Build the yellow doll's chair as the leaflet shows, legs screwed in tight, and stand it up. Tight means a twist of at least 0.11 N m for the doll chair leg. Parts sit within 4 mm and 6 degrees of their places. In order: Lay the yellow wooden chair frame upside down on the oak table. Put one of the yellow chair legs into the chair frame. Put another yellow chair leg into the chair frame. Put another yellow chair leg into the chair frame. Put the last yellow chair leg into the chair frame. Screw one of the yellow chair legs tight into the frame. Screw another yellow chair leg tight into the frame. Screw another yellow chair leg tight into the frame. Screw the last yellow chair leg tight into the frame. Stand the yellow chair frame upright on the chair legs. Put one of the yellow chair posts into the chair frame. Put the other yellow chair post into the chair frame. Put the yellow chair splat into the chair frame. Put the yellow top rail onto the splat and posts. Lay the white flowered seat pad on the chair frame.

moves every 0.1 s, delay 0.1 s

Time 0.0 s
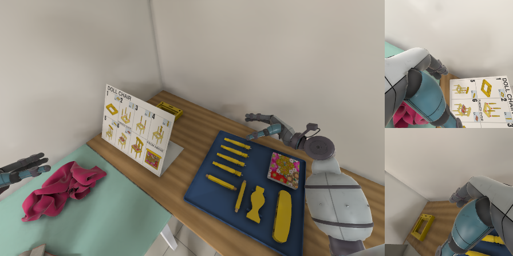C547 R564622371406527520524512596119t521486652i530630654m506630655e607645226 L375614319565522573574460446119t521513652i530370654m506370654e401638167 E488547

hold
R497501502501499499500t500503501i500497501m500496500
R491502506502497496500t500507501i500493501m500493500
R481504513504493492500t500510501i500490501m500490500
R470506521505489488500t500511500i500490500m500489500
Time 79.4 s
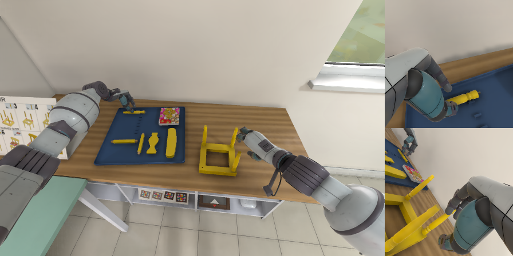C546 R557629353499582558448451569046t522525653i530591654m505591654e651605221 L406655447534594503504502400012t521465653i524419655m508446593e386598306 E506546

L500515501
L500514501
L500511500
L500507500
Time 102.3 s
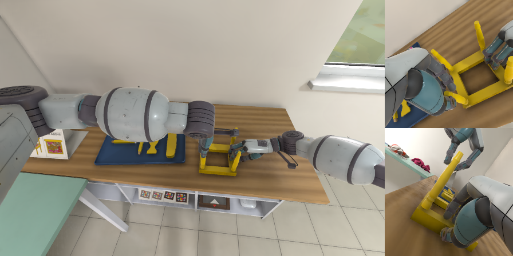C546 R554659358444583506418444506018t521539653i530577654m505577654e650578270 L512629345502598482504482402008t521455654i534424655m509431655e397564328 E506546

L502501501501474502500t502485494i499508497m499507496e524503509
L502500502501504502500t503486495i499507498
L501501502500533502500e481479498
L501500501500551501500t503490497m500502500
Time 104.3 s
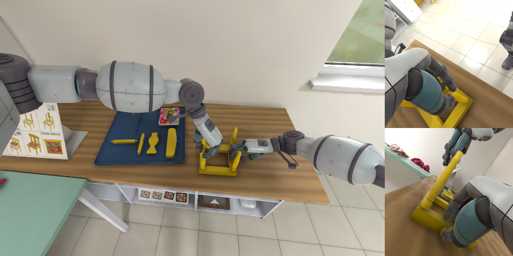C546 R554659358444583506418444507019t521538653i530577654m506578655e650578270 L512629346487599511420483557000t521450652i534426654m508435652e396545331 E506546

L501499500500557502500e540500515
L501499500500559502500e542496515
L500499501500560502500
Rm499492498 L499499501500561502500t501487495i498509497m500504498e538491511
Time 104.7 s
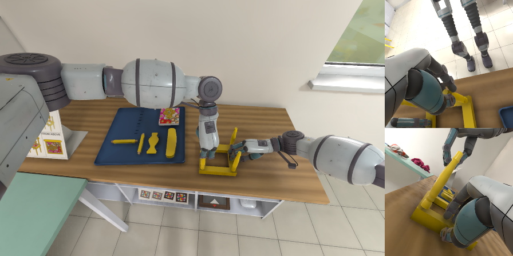C546 R554659358444583506418444507019t521538653i530577654m506578655e650578270 L513629346499598517486483597000t522450652i534426655m508436653e411546336 E506546

L499499501501561502500
Rm500491497 L498499502501561502500e527484507
L498499502501561502500
L499499502501553502500e514483503
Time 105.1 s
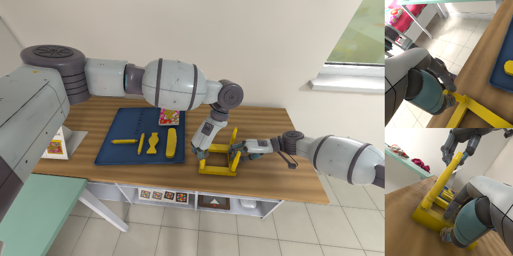C546 R554659358444582506418443506019t521538653i530577654m505578655e650578270 L513629346513598512567482572000t522451652i534427655m508437653e423543340 E506546

L499498502501531501500t500494498i499505498m501498500
L499498502501510501500t500504500i499500499m501491501
Rm500490497 Lt499509501i499497500m501488502
Lt499510501m501487502
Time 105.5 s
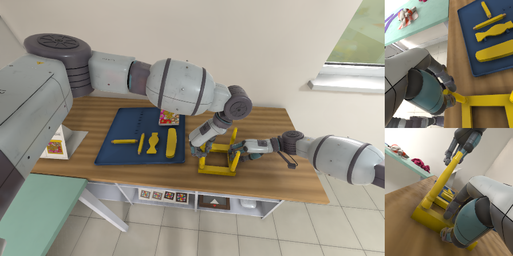C546 R554659358444582506418443506019t521538653i530577654m506578655e650578270 L513630346517598505593483532000t522452652i534426655m509435652e427539341 E506546

Lm501488502
Lt500503500m500495501
Lm499500500
Rm501490496 Lm500502500
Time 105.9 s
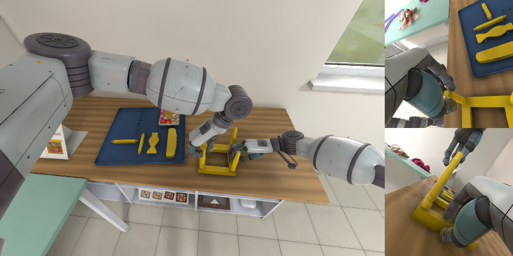C546 R554659358444583506418444506018t521538653i530577654m505578655e650578270 L513629346516599505593483532018t521461653i533424655m509421655e427539341 E506546

L501502502m500502500
hold
L501501501m500501500
hold
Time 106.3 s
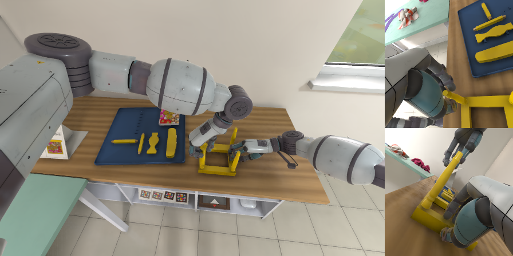C546 R554659358444583506418444506018t521538653i530577654m506578654e650578270 L513629346516599506593483532017t522461653i533424655m509423655e427539341 E506546

hold
L500501501500476500500
L500501501500452499500e489513498
L500502501500441499500
L500501501500439500500e477512495
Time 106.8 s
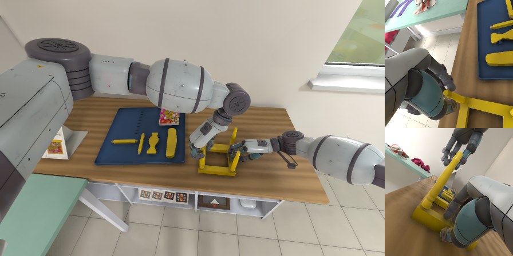C546 R554659358444583506418444507018t521538653i530577654m506578654e650578270 L513629346514598511578482561017t522461653i533424655m509424655e425542341 E506546

L500501501500438500500
Rm501489497 L500501501500438499500e465508490
L500502501500439498500
L499501501500440498500e457502485
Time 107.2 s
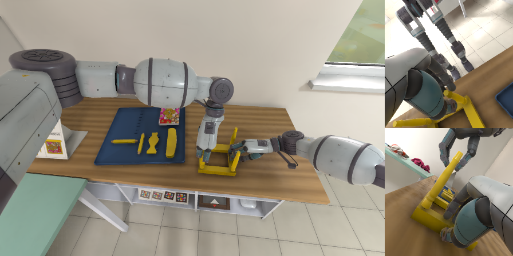C546 R554659358444583506418444507018t521538653i530577654m506578654e650578270 L512629346499598518502482598017t522461653i533424655m509424655e415546338 E506546

L498502500500442498500
L499501501500445498500e461495485
L500502500500449498500
L501501501500454498500
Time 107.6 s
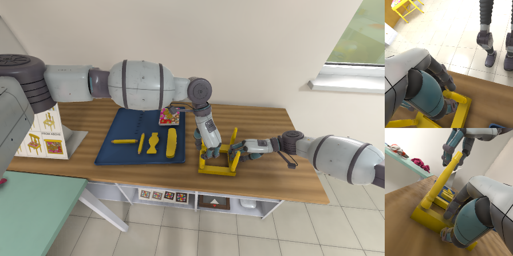C546 R554659358444583506418444507018t521538653i530577654m506577655e650578270 L511630347486598512428481567017t522461653i533424655m509424655e400546332 E506546

L501500501501457498500e477490489
Rm500489496 L500501501501459498500
L500500501501461498500e483500490
L501500501501462499500e482524488
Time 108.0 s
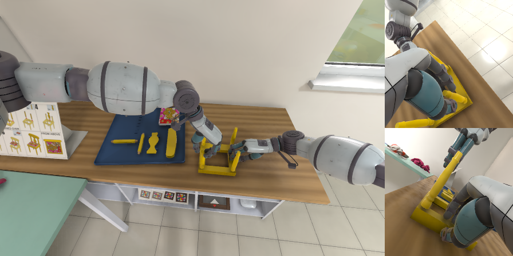C546 R554659358444583506418443507018t521538653i530577654m506577655e650578270 L511629346482598502402482511017t522461653i533424655m509424655e390541328 E506546

L501500502501460499500e485546486
L501501502501457499500e489556485
L500500504501456499500i500502500m500501500
L501500502502455500500t500497500i500505500m500505500
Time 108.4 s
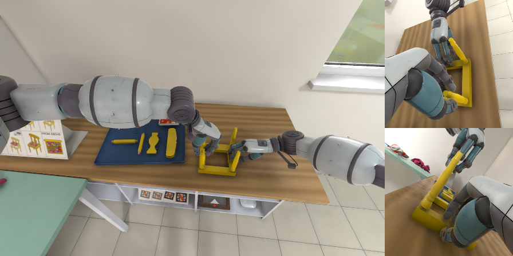C546 R554659358444583506418444507018t521538653i530577654m506577655e650578270 L511630346484598491412482456017t522461653i533424655m509424655e385557323 E506546

Rm501490496 L502500500502454500500t500496500i500505500m500505500
L503501498501452500500i500500499m500505500
L501501500501448501500t500496501i500498500m500506500
Rm500490496 L501501500501445501500m500501500e536522513
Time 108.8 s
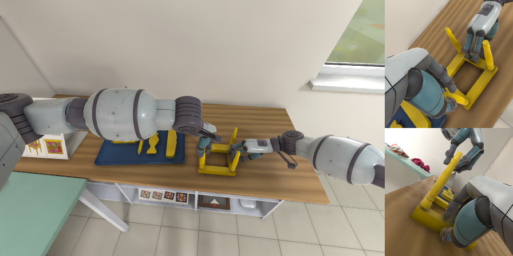C546 R554659358444583506418444507018t521538653i530577654m506577654e650578270 L512630346494598483458482411009t522457653i533428655m509428655e389566323 E506546

L501501500501443501500t499500500m500502499
L501501500501445502500t501494498i500503499m499504498e543524511
L501501500501464502500t502488496i499506498m499507497e530511509
L502500501501491502500t502484494i499508497m499509496e511494506
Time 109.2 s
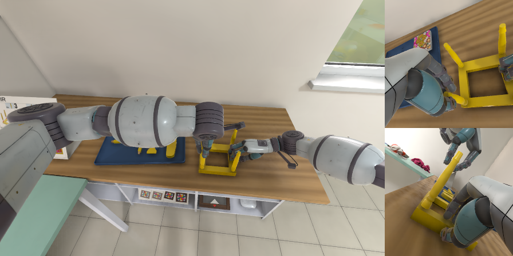C546 R554659358444583506418444507018t521538653i530577654m506577654e650578270 L512629345508598483535481408008t521456653i533426655m509429655e403576327 E506546

Rm500491497 L501501502500522502500
L501500502500546501500t502486495i499507498m500507497e470474496
Rm500492498 L501500501500556500500t501488496m500505498
Rm501492498 L501500501499556500500t500486496m500505498e462476489
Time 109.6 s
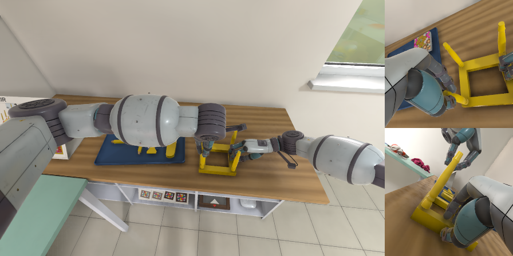C546 R554659358444583506418444507018t521538653i530577654m505576653e650578270 L512630345502598483515483403002t523453652i534428654m508433653e400571328 E506546

L500500502499553500500
Rm501493498 L500500503499550499500i499507498
Rm500493499 L499501503498548498500e479485491
L499501502498545499500
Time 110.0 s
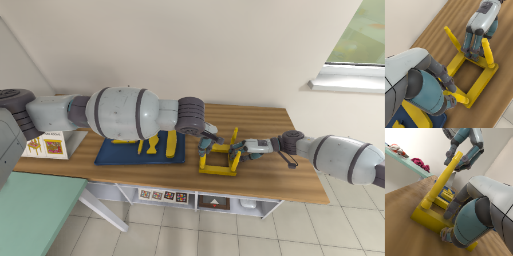C546 R554659358444583506418444507018t521538653i530577654m506576654e650578270 L512629346488598487443482420002t523453653i534428654m509433654e388562324 E506546

Rm500494499 L499501501499543499500e492485498
L499502500499542499500e499480503
L499502500498541499500i498508497e504469508
L499502500498540500500t499487495i498510497m500507498e510475510
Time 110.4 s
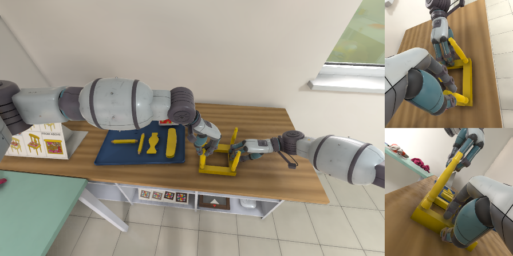C546 R554659358444583506418444507018t521538653i530577654m506576654e650578270 L511630346483598496406483469001t523452653i534428654m509433654e385555324 E506546

Rm501495499 L499501500498540500500
L499501500498541501500
L499501499498543501500
L498501499499546501500e525505512
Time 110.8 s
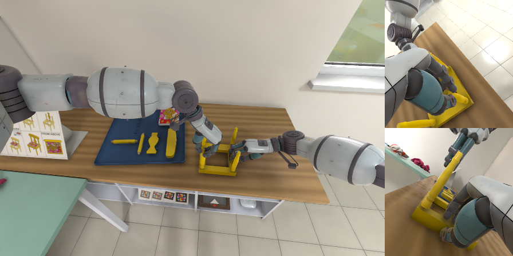C546 R554659358444583506418444507018t521538653i530577654m506577654e650578270 L511629346484599505405483526001t523452653i535428655m509433655e390550327 E506546

L498501500499549501500
L499500500499553502500e535501515
L500500500499557502500t498488496i498508497m500504498
L501500501499559502500t498490497i498507498m500503499e543495516
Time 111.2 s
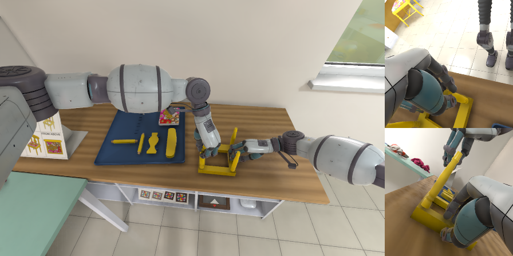C546 R554659358444583506418444507019t521538653i530577654m506578655e650578270 L512629347492598515445483581001t523453653i534429654m509434655e401552332 E506546

L501499501499560502500t498488496i498508497m500503498
L501499501500561502500t498486495m500504498e539489513
L501499501500561502500t498485495i498509497
Rm499493498 L500499502501561502500e529484508
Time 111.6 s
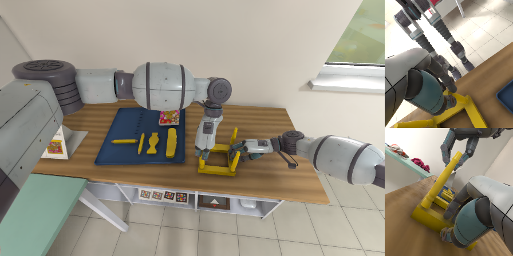C546 R554659358444583506418444507018t521538653i530577654m506578655e650578270 L512630347507598516527483595001t523453653i534429654m509433654e416550338 E506546

L500499502501560502500
L500499503501555502500t498490497i498507498m500504499e515480504
L500500501501533502500t499497499i499502499m500501499e510483503
L501499501t500501500i500500499m500499500e506485502
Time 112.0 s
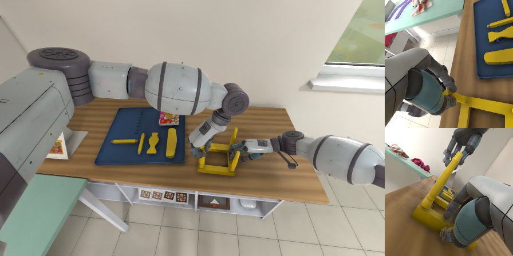C546 R554659358444583506418444507018t521538653i530577654m505578655e650578270 L512630347516598506589483541001t523452653i535428655m509433655e425545341 E506546

Li500499500e503492501
Lt500501500m500499500
Lt500501500i499500500m500499500
Rm501493497 Lt500504499i500498499m500497499
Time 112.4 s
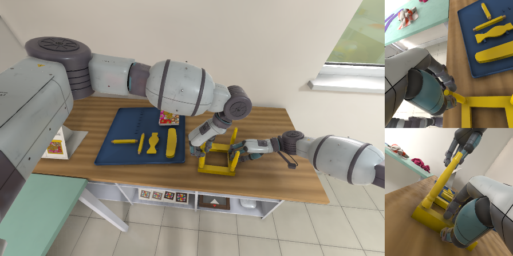C546 R554659358444583506418444506018t521538653i530577654m505578655e650578270 L513630347516599506593483532005t523454653i535426655m509431655e427541341 E506546

Lt499505500i499495499m500492499
Lm500490499
Rm501492498 Lt499503501i499497500m500491500
L500501501500489500500i500501500m500498500
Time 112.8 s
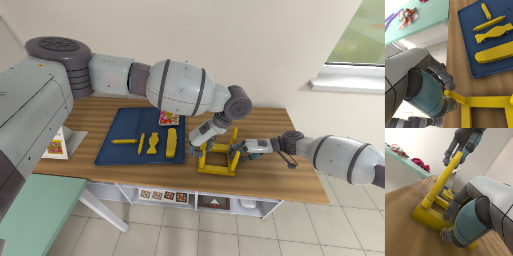C546 R554659358444583506418444507019t521538653i530577654m506578654e650578270 L513629347516599506593483532016t522459653i534421654m509423654e427541341 E506546

L500501502500467499500t499501500i500503500m500502501e493510499
L499502503500448499500
L499501503500441500500e481514495
Rm500491498 L500501501500439499500e476511493
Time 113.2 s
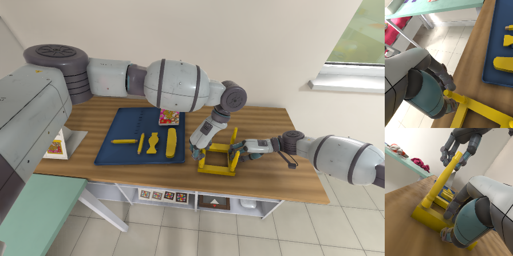C546 R554659358444583506418444507019t521538653i530577654m506578654e650578270 L512629347511598514564482575016t522460653i534424654m509423655e424544340 E506546

L501500501500439499500
Rm500491498 L499502500499439499500e463510489
L498502501500439498500
L498501502500440498500e457501485
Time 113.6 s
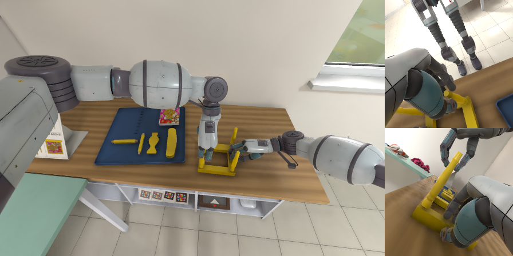C546 R554659358444583506418444507018t521538653i530577654m506578655e650578270 L512630348496598518483482597016t521460653i534424654m509423655e413549337 E506546

L499501501500443498500
L500500501500447498500e464495485
L500501500500452498500
L500501501501455498500
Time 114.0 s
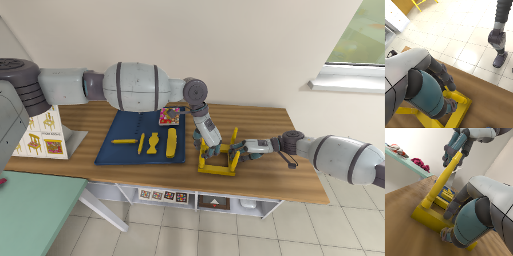C546 R554659358444583506418444507018t521538653i530577654m506577655e650578270 L511630347484598509418482555016t521460653i534424654m509423655e398548331 E506546

Rm500491497 L500501501501457499500e477491489
L500501501501459499500
L501500501501461499500e484510490
Rm501492497 L501501501501461499500e483536486
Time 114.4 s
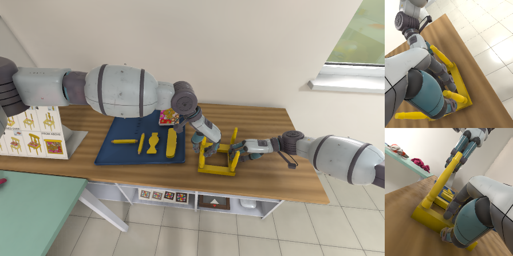C546 R554659358444583506418444507018t521538653i530577654m505577655e650578270 L511630347482598499402482498016t521460653i534424654m509423655e389544328 E506546

L500501502501459499500e487545486
L499500504502456499500
L501499503502455499500t500497500i500502500m500503500
L502499500502455500500t500495500i500504500m500505500
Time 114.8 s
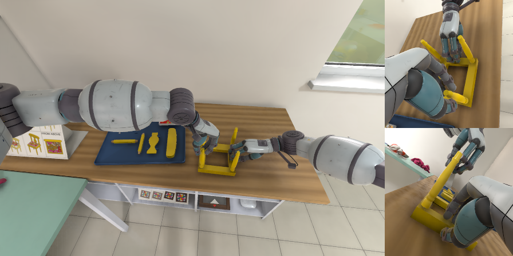C546 R554659358444583506418444507018t521538653i530577654m506577654e650578270 L511630347486598489421482442016t521460653i534424654m509423655e385558323 E506546

L502501498502454501500m500506500
L502500499502450501500t500495500i500504500m500506500
L501500500501447500500t500495500i500504500m500503500e531519511
L501501500501444500500t500501500i500504500m500501499
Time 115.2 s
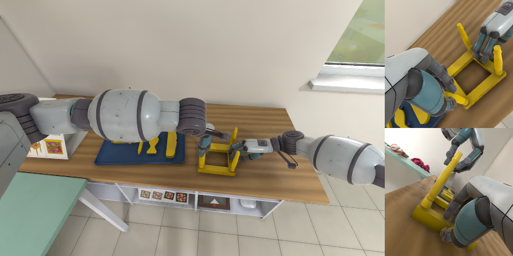C546 R554659358444583506418444507018t521538653i530577654m506577654e650578270 L512629346497598482477482404007t521456654i534428654m509428656e390566324 E506546

L501501500501441501500i500505500e543524513
L501501500501453502500t501494498i499501499m500505498e538518511
L501501500501477503500t502487496i499503498m499509497e521502508
L501501500500508502500t502481494i498504497m499511495
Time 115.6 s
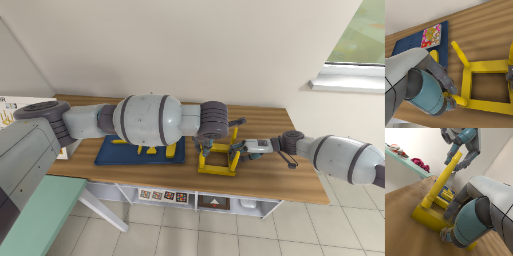C546 R554659358444583506418444507018t521538653i530577654m506578654e650578270 L512630346510598485545482412006t521456653i534432654m509427655e404575328 E506546

L501501501500536501500t502481494i499506498m499511495e478478498
L501501501500552501500m499511495
Rm500492498 L500501501499557500500e462475489
L500501502499555500500i499504498
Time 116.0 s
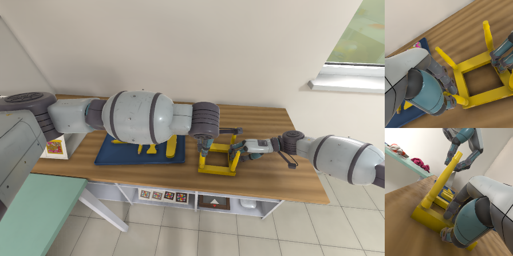C546 R554659358444583506418444507018t521538653i530577654m506577654e650578270 L512629346498599483495483402003t523454653i534433653m509428655e398567328 E506546

L499501503499551499500t499483494
Rm500492498 L498501504499549499500e476483490
L498502504498546499500e483482493
L499502503498544499500e491485497
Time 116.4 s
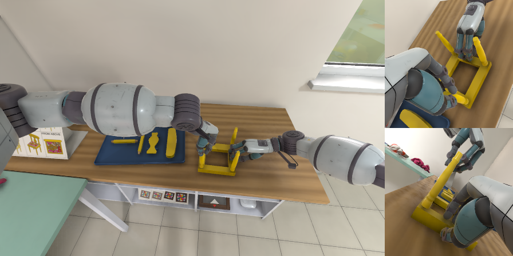C546 R554659358444583506418444507018t521538653i530577654m505577654e650578270 L511629347486598489430482431002t524453653i534432653m508429655e387559324 E506546

L499502501498542499500t497484495e496482501
L499502500498541499500t499483495e503470507
L499502501498540500500e508473509
L499502501498540500500
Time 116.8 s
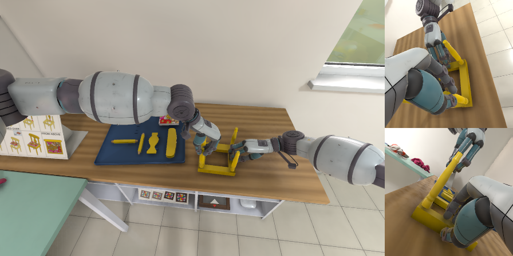C546 R554659358444583506418444507018t521538653i530577654m505577654e650578270 L511629347483598498403483483002t524452653i534431653m508429655e386550325 E506546

Rm501493498 L500502500498541500500
L500502500498543500500e519505509
L500502500498544501500
L500502500499547502500
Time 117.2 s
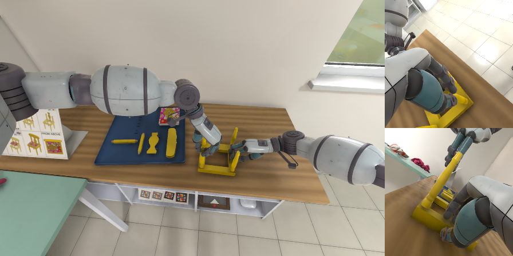C546 R554659358444583506418444507018t521538653i530577654m506577654e650578270 L511629347485599508410483541002t525452653i534431654m508429655e391549328 E506546

L500502500499551502500e533506515
L501501501499555502500
L502501501499558502500e543498517
L502500501499560502500
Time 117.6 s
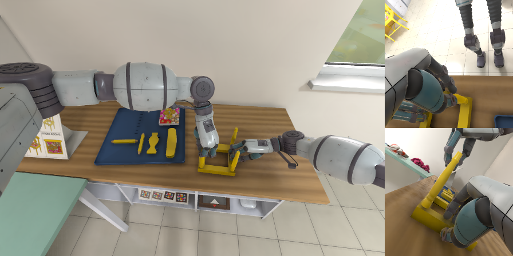C546 R554659358444583506418444507018t521538653i530577654m506577654e650578270 L511630348495598517463482591002t525452653i534431654m508429655e403551333 E506546

L502500500499561502500e542491514
Rm500494499 L501500500500562502500
L501500501501562502500e532486509
L500500502501561502500
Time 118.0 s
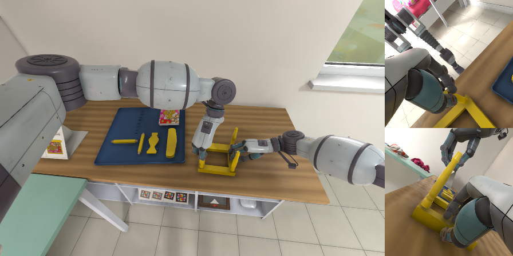C546 R554659358444583506418444507018t521538653i530577654m506577654e650578270 L512630347510598515547482586001t525452653i534431654m508429655e418549338 E506546

L500500502501560502500t498485494e520482505
L500500502501545502500t498488495i498505498m500508496
L501500501501521502500t497497498i499500500m501502498
Lt496506500i500496501m501496499
